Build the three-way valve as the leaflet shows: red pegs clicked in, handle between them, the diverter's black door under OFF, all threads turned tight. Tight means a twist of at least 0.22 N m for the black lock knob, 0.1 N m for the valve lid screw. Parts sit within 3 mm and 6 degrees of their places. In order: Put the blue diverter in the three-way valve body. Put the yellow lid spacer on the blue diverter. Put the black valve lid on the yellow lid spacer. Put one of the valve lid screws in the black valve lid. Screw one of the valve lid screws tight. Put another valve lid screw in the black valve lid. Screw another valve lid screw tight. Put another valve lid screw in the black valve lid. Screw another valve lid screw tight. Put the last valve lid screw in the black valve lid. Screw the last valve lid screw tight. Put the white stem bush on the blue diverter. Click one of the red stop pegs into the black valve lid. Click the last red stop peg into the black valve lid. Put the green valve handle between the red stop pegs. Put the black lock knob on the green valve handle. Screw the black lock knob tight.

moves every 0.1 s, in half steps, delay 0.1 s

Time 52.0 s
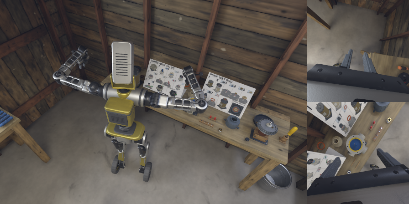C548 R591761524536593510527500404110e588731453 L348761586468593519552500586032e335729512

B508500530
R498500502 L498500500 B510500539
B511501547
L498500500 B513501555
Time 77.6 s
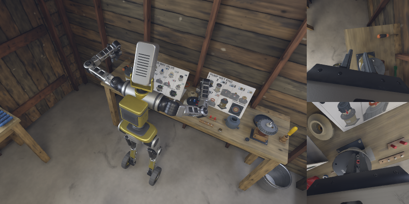C548 R618810537499600500561500421010e600769468 L417761613475593528575500566032e383729546

R500504498500614500500
R500504498498614500500e500502498
R500504498498614502500
R500504498498614502500e500498498
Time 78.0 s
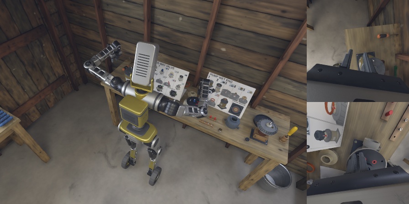C548 R618810537499600501481500402010e599770468 L417761613475593528575500566032e383729547

R500504500498614500500
R500504500498614500500e498504500
R500504500500612500500e502500498
R500504500500604500500
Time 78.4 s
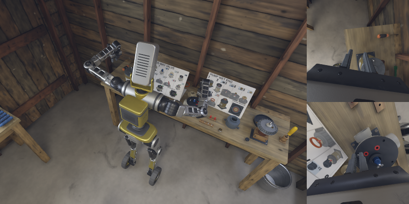C548 R618810536500600501414500449010e600770468 L417761613475593528575500566032e383729547

R500504500500566500500
R500504500500526500500
hold
hold
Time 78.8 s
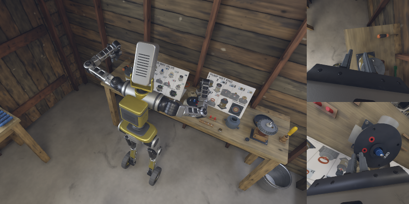C548 R618810536500600501403500477010e599771468 L417761613475593528575500566032e383729547

R500500500
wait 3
R500502500500452500510
R500504500500404500508
R500504500500386500500
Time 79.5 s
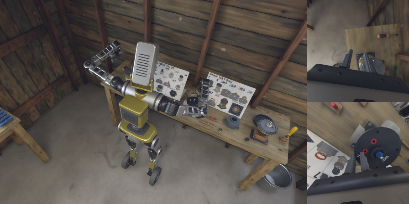C548 R618811536500600500417500445018e600769468 L417761613475593528575500566032e383729547

R500500500500386500500
R500498500500386500500
R500500500500384500500
R500500500500384500500
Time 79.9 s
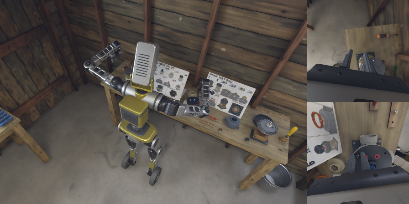C548 R618811536500600500488500401018e603765467 L417761613475593528575500566032e383729547

R500500500502386500500
R500500500502386502500
R500500500500386500500
R500498500500386500500
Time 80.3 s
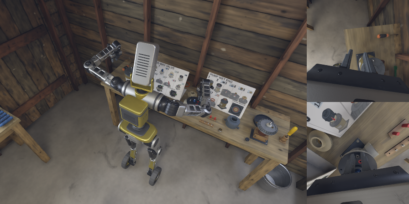C548 R618811536499600500567500426018e605762466 L417761613475593528575500566032e383729547

R500500500500386500500
R502500500502386500500e502496498
R500500500500386500500
R500500500500384500500
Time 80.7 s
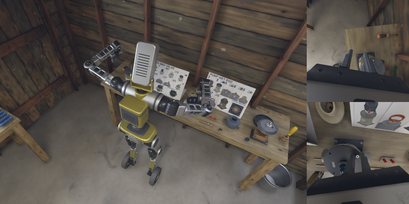C548 R618811536500600499600500503018e605760466 L417761613475593528575500566032e383729547

R500500500500384500500
R500500500500386500500
R500500500500386500500
R500498500500386500500
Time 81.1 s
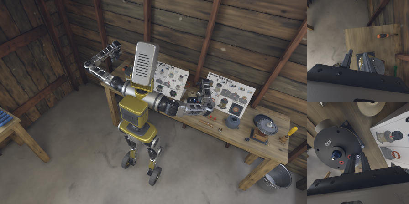C548 R618811536501600499563500578018e607757465 L417761613475593528575500566032e383729547

R500500500500386502500
R500500500500386502500
R502500500500386500500
R500500500502386500500
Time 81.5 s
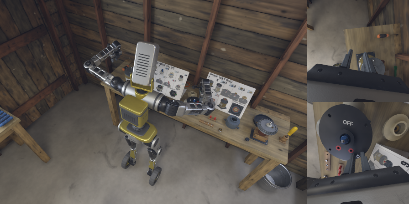C548 R618811536500600499482501598018e608755465 L417761613475593528575500566032e383729547

R500500500502386500500
R500500500500384500500
R500500500500392500483
R500500500500436500500
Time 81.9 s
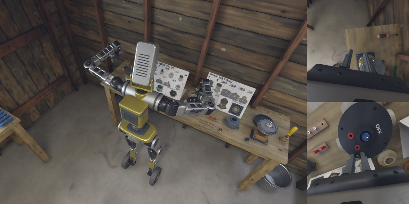C548 R618811536500600501415500552013e608753465 L417761613475593528575500566032e383729547

R500500500500488500500
R500500500500546500500
R500500500498588500500
R500500500498608500500
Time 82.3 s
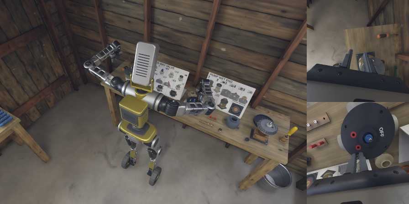C548 R618811537500600500430500572010e608753465 L417761613475593528575500566032e383729547

R500500500500614500500
R500500498500614500500
R500500498500614500500e494518499
R500500498500614500500
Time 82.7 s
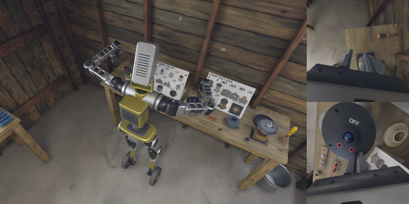C548 R618811537500600500508500600010e607756465 L417761613475593528575500566032e383729546

R500500500500614500500
R500500500498616500500
R500500498498616500500
R500500498500614500500
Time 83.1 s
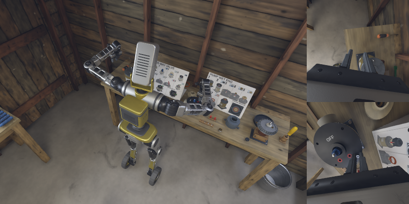C548 R618811537500600499581501558010e606758466 L417761613475593528575500566032e383729547

R500500498500614500500
R500500498498614500500
R500500498498614500500
R500500498498614500500
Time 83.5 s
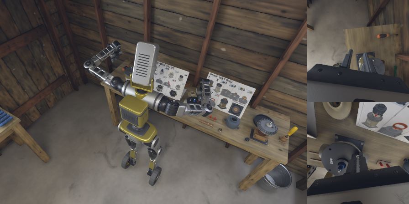C548 R618811537499600500597501477010e605760466 L417761613475593528575500566032e383729547

R500500498500616500500
R500500500500616500500
R500500500498614500500
R500500500498614500500
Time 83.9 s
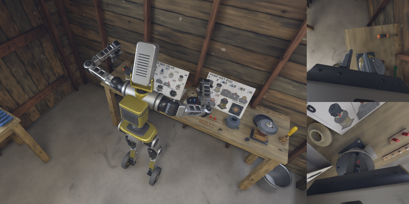C548 R618811537499600500546501411010e604763466 L417761613475593528575500566032e383729547

R500500498498614500500e489520504
R500500500500614500500
R500500500500614500500
R500500500498614500500
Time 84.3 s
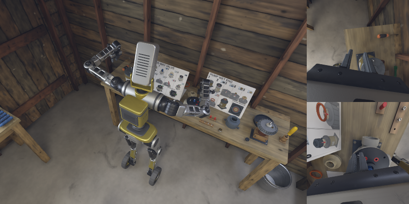C548 R618811537499600501462500407010e602767467 L417761613475593528575500566032e383729547

R500500500498614500500
R500500500500616500500
R500500500500608500500
R500500500500566500500
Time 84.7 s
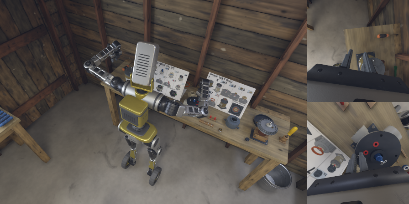C548 R618811537500600500406500467010e600770468 L417761613475593528575500566032e383729547

R500500500500524500500
hold
hold
R500500500500452500510
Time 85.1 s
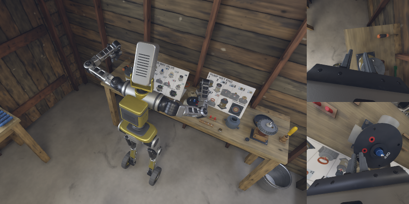C548 R618811537500600500403500477010e599770468 L417761613475593528575500566032e383729547

R500500500500404500507
R500500500500386500500
R500500498500386500500
R500500500500384500500e507488497
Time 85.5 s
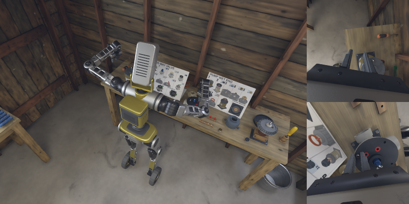C548 R618811536500600500447500415017e602766467 L417761613475593528575500566032e383729547

R500498500500384500500
R500500500500386500500
R500500500502386502500
R500500500502386502500
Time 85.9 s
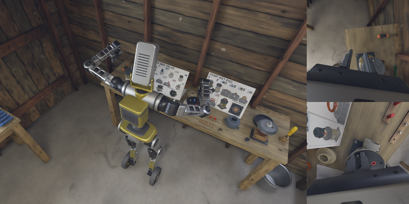C548 R618811536499600500530500405017e604763466 L417761613475593528575500566032e383729546

R500500500500386500500
R500500500500386500500
R500500500500386500500
R500500500502386500500
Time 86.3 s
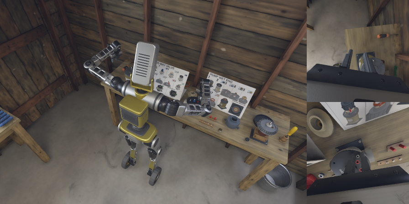C548 R618811536499600499592500461017e605760466 L417761613475593528575500566032e383729546

R500500500502384500500
R500498500500384500500
R500500500500386500500
R500500500500386500500
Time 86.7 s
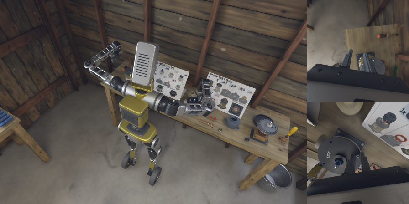C548 R618811536500600499590500544017e606757466 L417761613475593528575500566032e383729546

R500500500500386500500
R500500500500386502500e500498498
R502500500500386502500
R500500500502386500500
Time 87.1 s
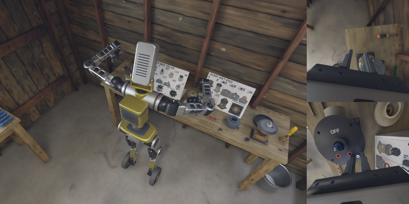C548 R618811536500600499525501597017e607756466 L417761613475593528575500566032e383729546

R500498500502386500500
R500500500500384500500
R500500500500384500500
R500500500500386500500
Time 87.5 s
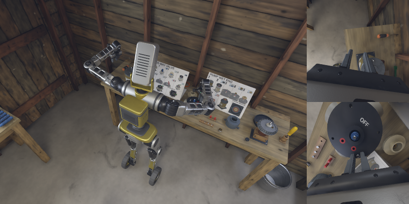C548 R618811536500600500442500582017e608754465 L417761613475593528575500566032e383729546

R500500500500394500483
R500500500500436500500
R502500500500488500500
R502500500500544500500
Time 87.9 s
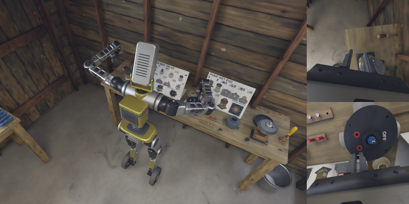C548 R618811536500600500411500546010e608753465 L417761613475593528575500566032e383729546

R502500500500588500500
R502500500500610500500
R502500500500614500500
R502500500500614500500
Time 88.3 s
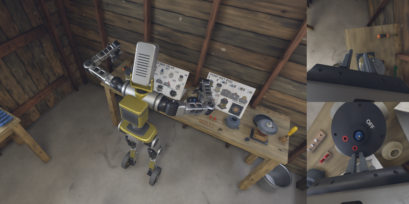C548 R618811536500600500466500594010e608754465 L417761613475593528575500566032e383729547

R502500500500616500500
R502500498498616500500
R502500498498614500500
R502500498498614498500
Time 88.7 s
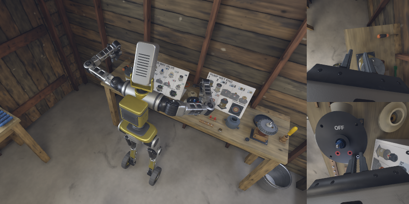C548 R618811537499600500549501587010e607756465 L417761613475593528575500566032e383729547

R500500498498616498500e494516501
R500500498500616500500
R500500498500614500500
R500500498498614500500
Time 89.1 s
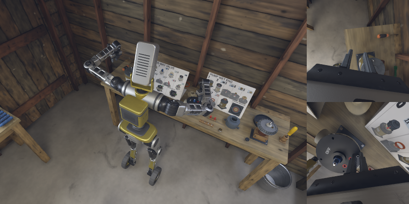C548 R618811537500600500598500520010e606759466 L417761613475593528575500566032e383729546

R500500498498616500500
R500500498498614500500
R500500498498614500500
R500500498500614500500
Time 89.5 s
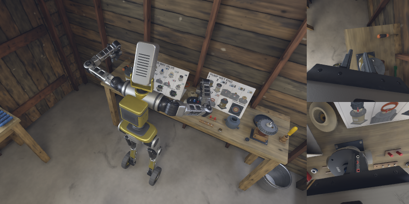C548 R618811537499600500579500438010e605761466 L417761613475593528575500566032e383729547

R500500498500614500500
R500500498498614500500e489520504
R500500500498616500500
R500500500498616500500
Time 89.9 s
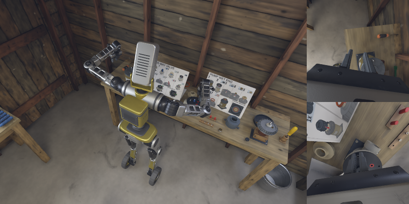C548 R618811537499600500504500400010e603765466 L417761613475593528575500566032e383729547

R500500500500614500500
R500500500500614500500
R500500500500614500500
R500500500500614500500
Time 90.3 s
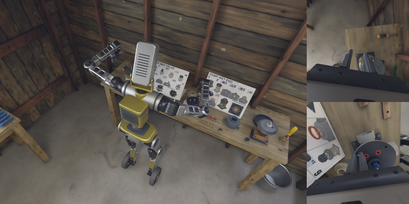C548 R618811536500600500427500432010e601768467 L417761613475593528575500566032e383729547

R500500500500606500500
R500500500500568500500
hold
hold
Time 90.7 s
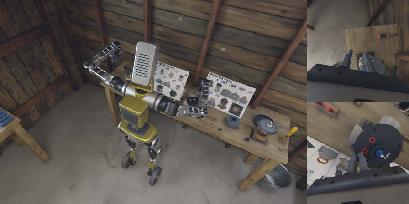C548 R618811536500600501403500476010e599770468 L417761613475593528575500566032e383729547

hold
R500500500500452500510
R500500500500404500508
R500500500500386500500
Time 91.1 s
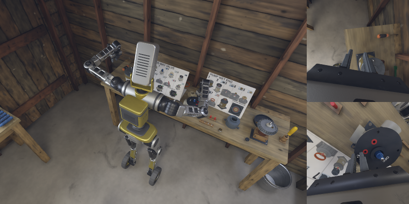C548 R618811536500600501417500444020e601768467 L417761613475593528575500566032e383729547

R500500500500386500500
R500500500500386500500
R500500500500386500500e507490497
R500500500500386500500
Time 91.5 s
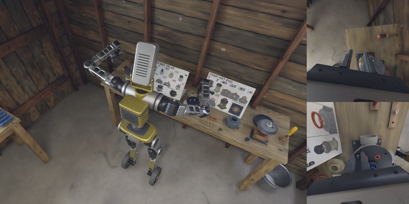C548 R618811536499600500488500401018e603765466 L417761613475593528575500566032e383729547

R500500500500386500500
R500500500500386500500
R500500500502386500500
R500500500502384502500
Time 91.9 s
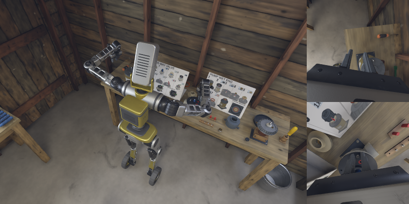C548 R618811536500600500567500426018e605762466 L417761613475593528575500566032e383729547

R500500500500384500500
R500500500500386500500
R500500500500386500500
R502500500500386500500
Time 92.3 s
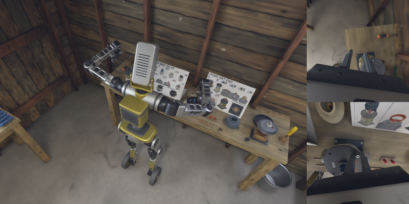C548 R618811536500600499600500503018e606759466 L417761613475593528575500566032e383729547

R500500500500386500500
R500498500502386500500
R500500500502384502500
R500500500500386500500
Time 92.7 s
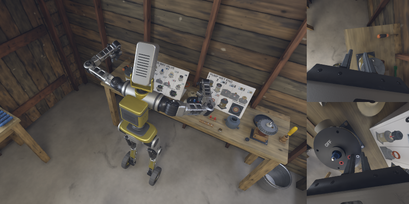C548 R618811536500600500563500578018e607756465 L417761613475593528575500566032e383729547

R500500500500386500500
R500500500500386500500
R500500500500386500500
R500500500500384500500
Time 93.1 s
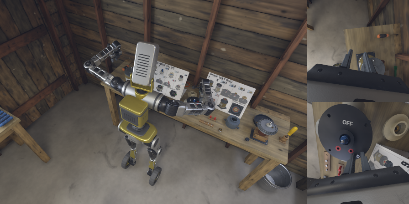C548 R618811536500600500482500598018e608754465 L417761613475593528575500566032e383729547

R500500500500384500500
R500500500500386500500
R500500500500394500482
R500500500500436500500
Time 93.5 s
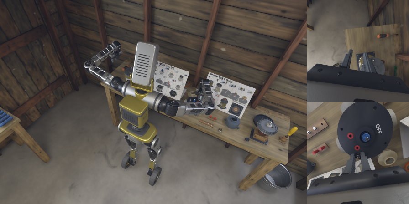C548 R618811537500600500412500547010e608752465 L417761613475593528575500566032e383729547

R500500500500488500500
R500500500500544500500
R500500500500588500500e496512501
R500500500500610500500
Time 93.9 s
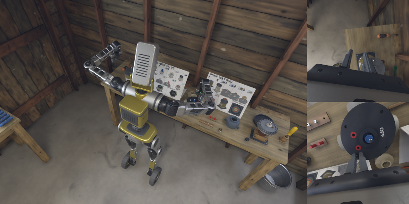C548 R618811537500600500430500571010e608753465 L417761613475593528575500566032e383729547

R500500500500614500500
R500500500500614500500
R500500498500614500500
R500500498500614500500
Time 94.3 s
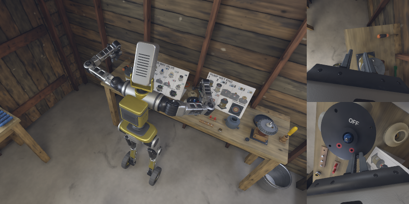C548 R618811537500600500508500600010e607755465 L417761613475593528575500566032e383729546

R500500498500614500500
R500500498500614500500
R500500498500614500500
R500500498500616500500
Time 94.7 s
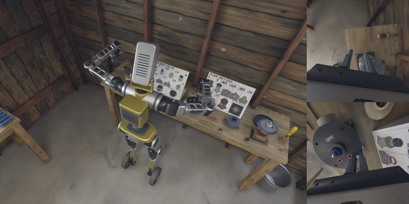C548 R618811537500600500587500550010e607757465 L417761613475593528575500566032e383729547

R500500498500616500500
R500500498498614500500
R500500498498614502500e491518504
R500500498500616502500
